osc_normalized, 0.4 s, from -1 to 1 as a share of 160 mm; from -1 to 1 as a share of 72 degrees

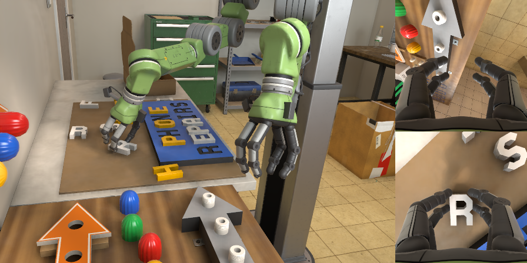R 571 151 854, 30 -24 -92, -62 -78 0, 28, tips 18 -23 145, 18 20 145, -18 30 147, -18 -30 147. L 305 561 962, 18 31 -93, -95 -20 -25, 50, tips 18 33 147, 18 -33 147, -18 -33 147, -18 33 146. Base. Camera 610 1105 1292, -26 -88 -39, -96 26 6

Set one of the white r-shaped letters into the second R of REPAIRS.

[-0.144, -0.153, 0.241, 0.001, -0.001, 0.051, 0.34, 0.000, 0.000, 0.000, 0.000, 0.000, 0.000, 0.000, 0.000, 0.000, 0.000, 0.000, 0.000, 0.000, 0.000, 0.000, 0.000, 0.000, 0.000, 0.20, 0.000, 0.000, 0.000, 0.000, 0.000, 0.000, 0.000, 0.000, 0.000, 0.000, 0.000, 0.000, 0.000, 0.000, 0.000]
